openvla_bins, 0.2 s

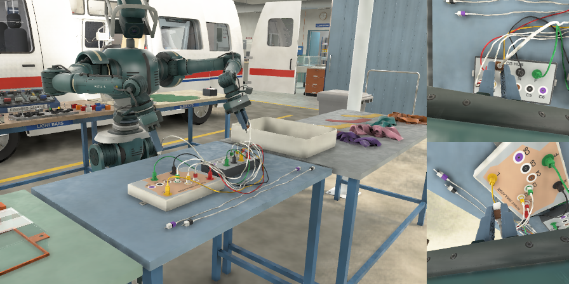R -180 16 1207, 29 91 31, -34 -20 92, 12. L 138 -70 1576, 39 92 10, -74 37 -55, 12. Base. Camera 523, 2 -97 -25

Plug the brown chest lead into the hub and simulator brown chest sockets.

135 130 165 135 135 115 0 100 137 134 110 115 121 0 128 128 128
